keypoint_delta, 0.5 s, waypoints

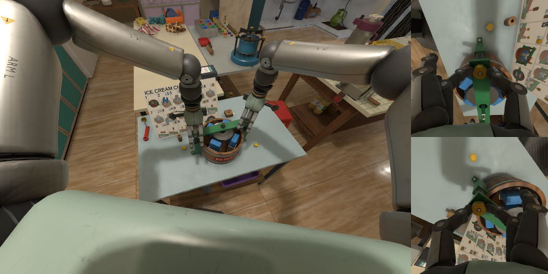R 221 519 464, 0 100 0, -51 0 -86, 20, tips 0 -21 144, 23 79 145, 0 17 146, -23 84 143. L -49 518 385, 0 100 0, -13 0 99, 20, tips 0 21 144, 23 -81 144, 0 -17 146, -23 -83 143. Base. Camera 736, 0 83 56, 100 0 0

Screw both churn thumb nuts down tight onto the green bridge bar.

R500500500504501464494500535t500521491i500499500m500470485r500505497 L501500501526500474475500524t500480492i500501500m500528486r500504502 B500500500
